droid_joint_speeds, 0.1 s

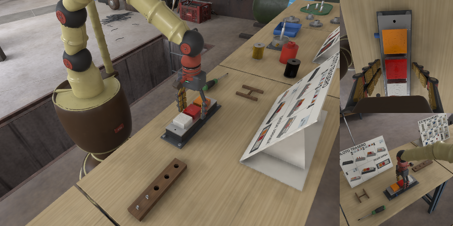R joints -9 19 17 91 0 53 -80, 623 94 59, 0 0 -100, 100 -2 0, 86. Torso joints 73. Base. Camera 1005 -461 628, -51 56 -65, 78 62 -8

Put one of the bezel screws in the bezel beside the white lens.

[0.20, -0.07, -0.08, -0.06, 0.07, 0.17, 0.02, 0.65, 0.000, 0.000, 0.000, 0.00]
